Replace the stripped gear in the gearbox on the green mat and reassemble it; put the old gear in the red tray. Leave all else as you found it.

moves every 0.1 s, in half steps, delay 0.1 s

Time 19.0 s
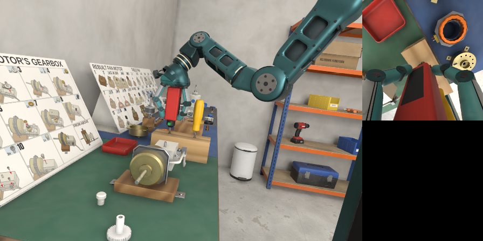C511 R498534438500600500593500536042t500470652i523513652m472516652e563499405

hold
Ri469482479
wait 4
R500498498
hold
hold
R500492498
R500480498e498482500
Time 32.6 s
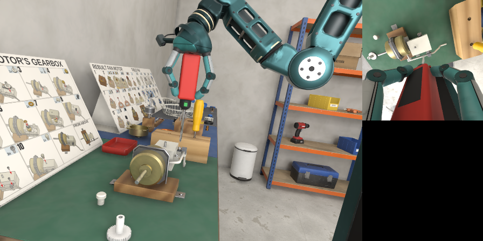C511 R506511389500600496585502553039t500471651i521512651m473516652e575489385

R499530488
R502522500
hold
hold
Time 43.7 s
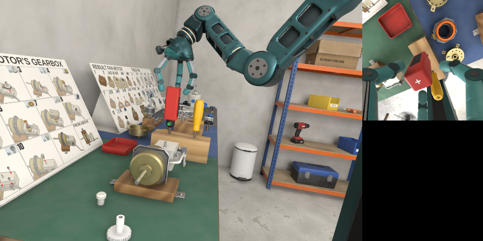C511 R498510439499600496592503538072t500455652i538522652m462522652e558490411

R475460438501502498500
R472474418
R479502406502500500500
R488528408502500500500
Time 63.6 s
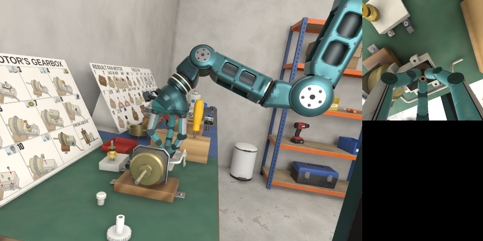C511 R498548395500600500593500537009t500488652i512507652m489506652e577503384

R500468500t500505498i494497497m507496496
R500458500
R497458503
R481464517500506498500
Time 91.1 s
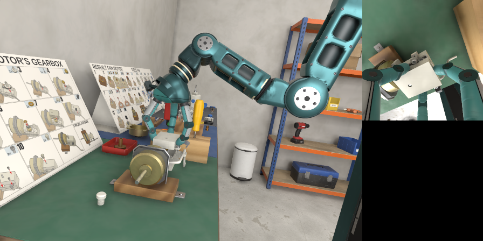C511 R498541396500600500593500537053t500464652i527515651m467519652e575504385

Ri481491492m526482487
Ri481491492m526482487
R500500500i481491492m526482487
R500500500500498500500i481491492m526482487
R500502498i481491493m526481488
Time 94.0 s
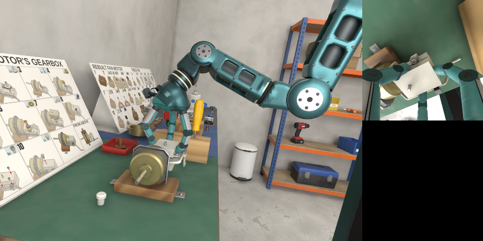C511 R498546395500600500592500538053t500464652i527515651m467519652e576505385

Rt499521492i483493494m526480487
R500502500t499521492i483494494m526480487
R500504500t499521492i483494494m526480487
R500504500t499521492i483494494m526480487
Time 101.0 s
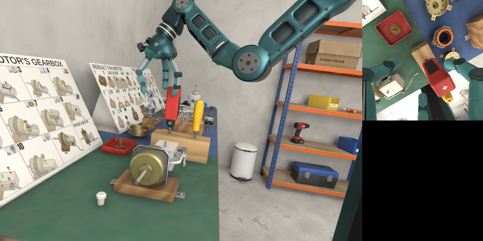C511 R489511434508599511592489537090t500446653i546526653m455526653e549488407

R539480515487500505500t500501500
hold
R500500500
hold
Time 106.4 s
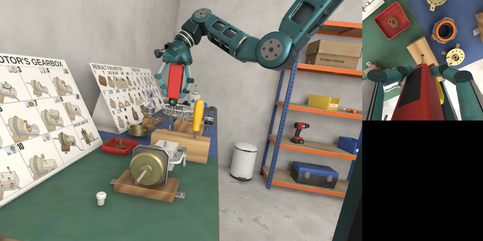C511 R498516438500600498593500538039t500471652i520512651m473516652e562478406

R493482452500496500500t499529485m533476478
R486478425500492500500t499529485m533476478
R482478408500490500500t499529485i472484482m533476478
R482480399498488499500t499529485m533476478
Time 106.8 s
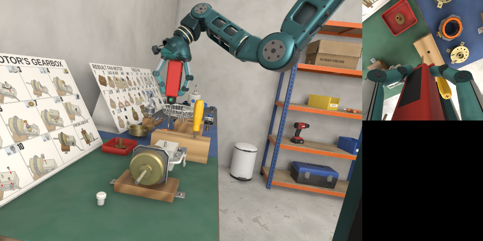C511 R496513430500600498592500540039t500471652i520512651m473516652e562479402

R482482401498488499500t499529485m533476478
R483490403498488500500t499529485m533475478
R483500405498490500500t499529485m533475477
R486514423498492500500t499529485m533475477
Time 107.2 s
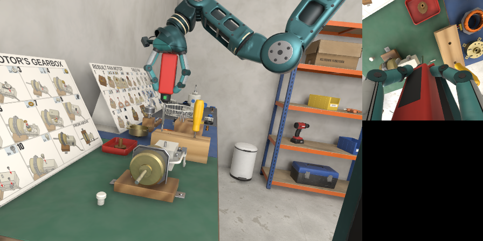C511 R492510410501600498588500548039t500472652i520512651m473516652e562481395

R489524445500494500500t499529485m533475477
R495522470i472485483m533475478
Ri472485483m533475478
Rt499529485i472485483m533475477
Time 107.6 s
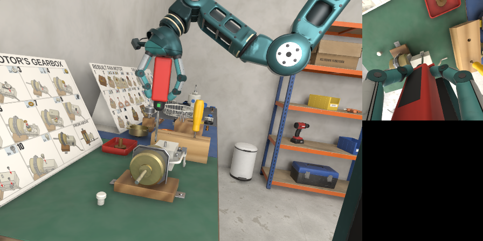C511 R490514397502600498586500552039t500471652i520512651m473516652e562482390

Rt499529485i472485483m533475477
Rt499529485i473485483m533475477
R500498500t499529485i473485483m533475477
R500500500t499529485i473485483m533475477
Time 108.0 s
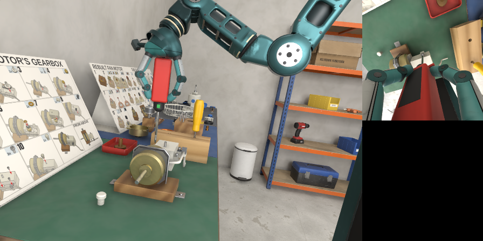C511 R490515397501600498586500551039t500471652i520512651m473516652e563482390

R500504500t499529485m533475477
R500510502t499529485i473485484m533474477
R500520502t499529485i473485484m533474477
R502524500t499529485i473485484m533474477
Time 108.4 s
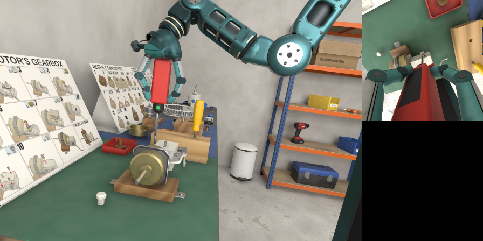C511 R490516397501600498586500552039t500471652i520512651m473516652e563482390

R504522499t499528486i473485484m531475479
R504522499t499528486i473486484m531475480
Rt499528486i474486484m531475480
R500522500i469482479
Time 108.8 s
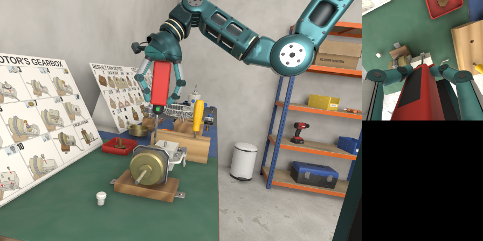C511 R490517397500600497586501552039t500471652i520512651m473516651e563482389

hold
hold
R504522499
hold
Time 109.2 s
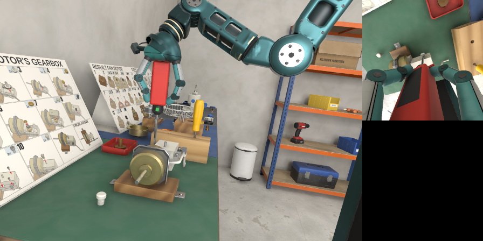C511 R490517397500600497586501552038t500471651i520511651m473516651e563482390

hold
hold
R502522500
hold
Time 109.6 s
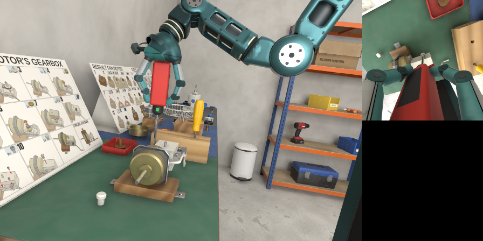C511 R490517397500600497586501552038t500471651i520511651m473516651e563482389

hold
hold
hold
R502522501
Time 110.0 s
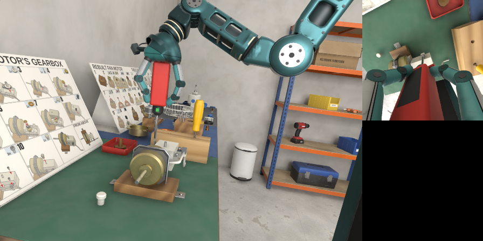C511 R490517397500600497586501552038t500471651i520511651m473516651e563482389

hold
R504522499
hold
hold
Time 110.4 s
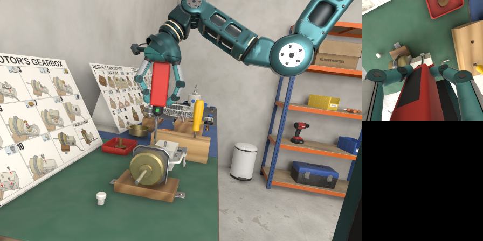C511 R490518397500600497586501552038t500471651i520511651m473516651e563483389

hold
R502522500
hold
hold
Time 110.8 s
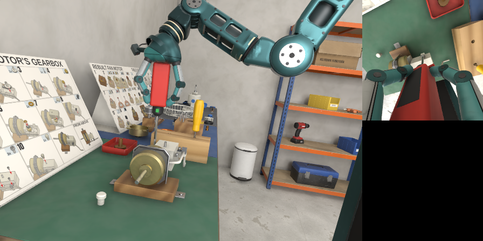C511 R490518397500600497586501552038t500471651i520511651m473516651e563483389

hold
hold
hold
hold
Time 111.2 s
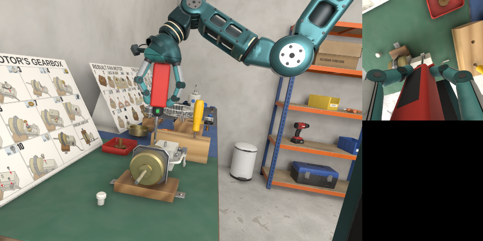C511 R490518398500600497585501552038t500472651i520511650m473516651e563483389

hold
hold
hold
Rt500527487i472484481
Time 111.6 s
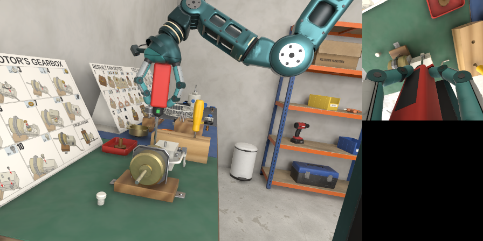C511 R490518397501600497585501552037t500472651i518510650m472516651e563483389

hold
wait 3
R502506501
R502496501500500498500
R500494500500492500500
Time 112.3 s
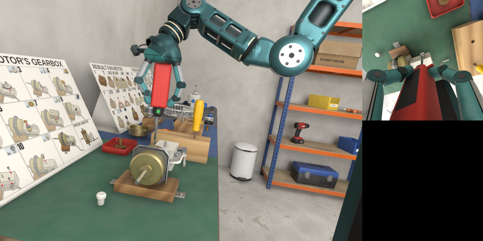C511 R490518397501600497585500552037t500472651i518510650m472516651e563483389

R500490500500486502500
R500480500500488502500
R502472500
R500468500500500500500
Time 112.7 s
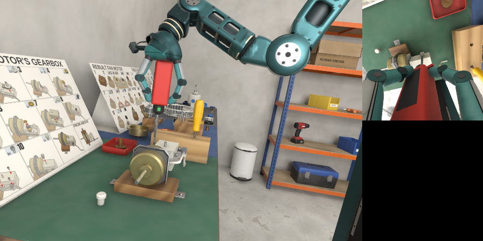C511 R490516398501600498581500559037t500472651i518510650m472516651e562482390

R502470500
R515474501500502500500
R535480500500504500500
R557488498500508500500
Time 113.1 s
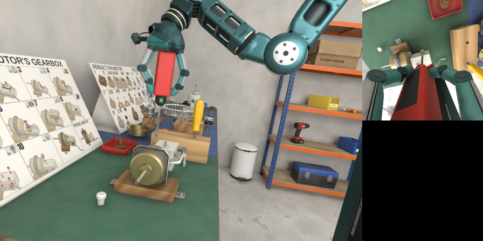C511 R492510398501600498582500558037t500472651i518510650m472516651e561482391

R570494500500510500500
R567506498500508498500
R553514499500506500500
R529520499
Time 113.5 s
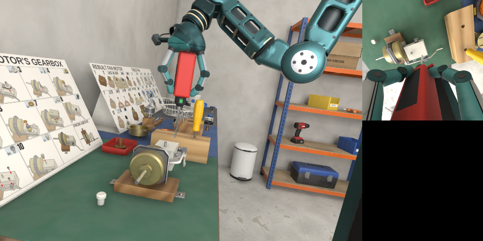C511 R505510397501600498585501553037t500472651i518510650m472516651e571485388

R510520500
R500514500500500498500
hold
hold
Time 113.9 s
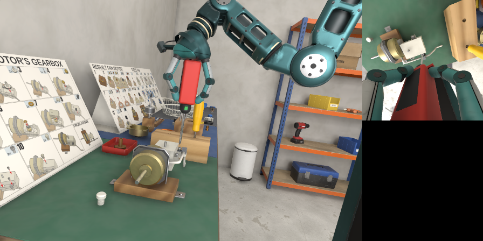C511 R507514397501600497585500552037t500472651i518510650m472516651e576487387

hold
R501498504500500498500
R499500506497500497500
R499508504
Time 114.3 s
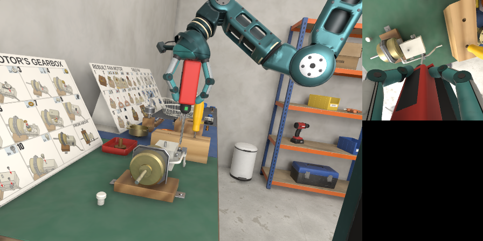C511 R507514398502600497585500552037t500472651i518510650m472516651e576487387

R498516500498500499500
R500524498
R500524500
R504522499
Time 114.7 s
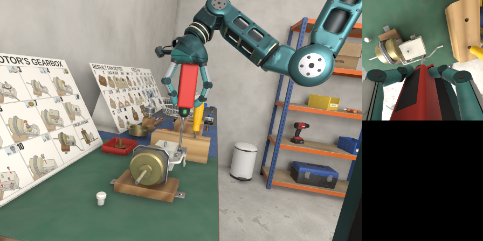C511 R506517398502600496585500552037t500472651i518510650m472516651e576487387

hold
R502522500
hold
R502522500
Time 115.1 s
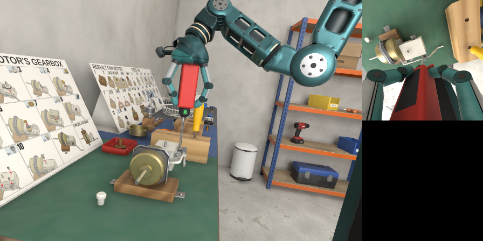C511 R507517398502600495585501552037t500472651i518510649m472516651e576486387

R502522500
hold
R502522500
hold
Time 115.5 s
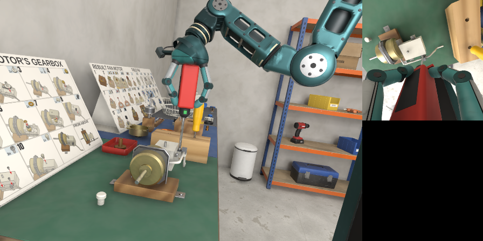C511 R507517398502600495585501552037t500472651i518510649m472516651e576487387

R502522500
hold
R502522500
hold
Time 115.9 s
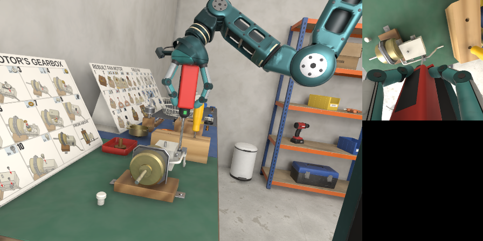C511 R507517398502600495585501552037t500472651i518510649m472516651e576487387

R502522500
hold
R502522500
hold
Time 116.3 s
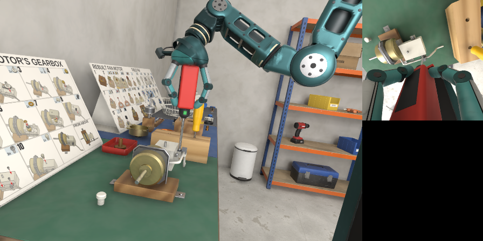C511 R507517398502600495585501552037t500472651i518510649m472516651e576487387

R502522500
hold
R502522500
hold
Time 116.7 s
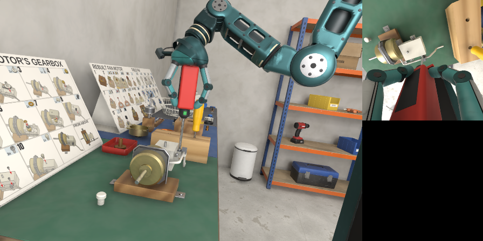C511 R507517398502600495585501552037t500472651i518510649m472516651e576487387

R502522500
hold
hold
hold
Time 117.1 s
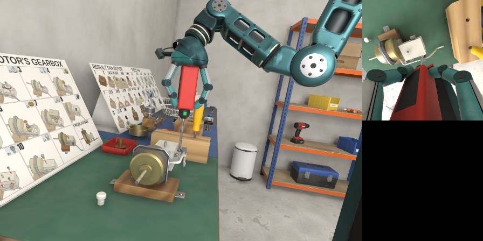C511 R507518398502600495585501552037t500472651i518510650m472516651e576487387

hold
hold
hold
hold
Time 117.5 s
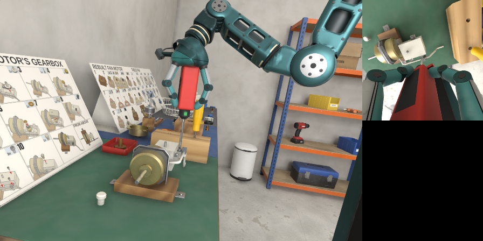C511 R507518398502600495584501554037t500472651i518510649m472516651e576487387

hold
hold
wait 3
R502508500
R502498500
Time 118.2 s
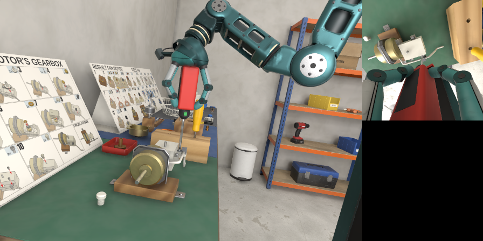C511 R507518398502600495584501554037t500472651i518510649m472516651e576487387

R500496500501496498500
R500494500500488500500
R502484500
R502474500
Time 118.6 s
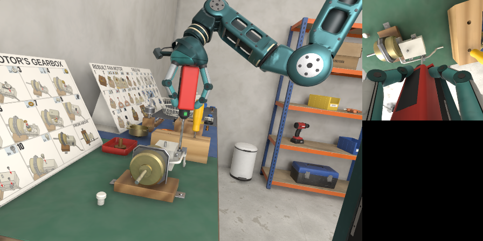C511 R507517398503600496581500558037t500472651i518510650m472516652e575487388

R500470500
R499474496
R497478480500504500500
R495484462500508500500
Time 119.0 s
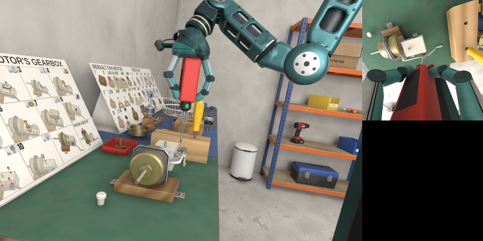C511 R507512397503600496582500558037t500472651i518510650m472516652e573486388

R494496448500510500500
R494506448500510500500
R498516466
R499522488500504500500
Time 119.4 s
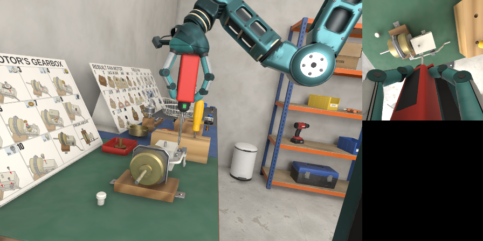C511 R505512388503600496585500552037t500472651i518510650m472516652e574486385

R500516500
hold
hold
hold
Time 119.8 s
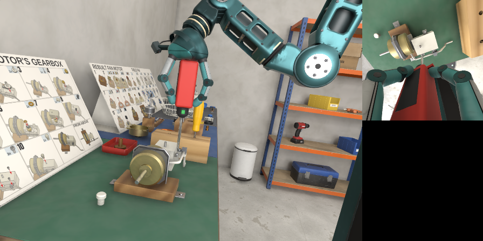C511 R505515387503600496586500551037t500472651i518510650m472516652e576487384

hold
hold
R500500500
hold
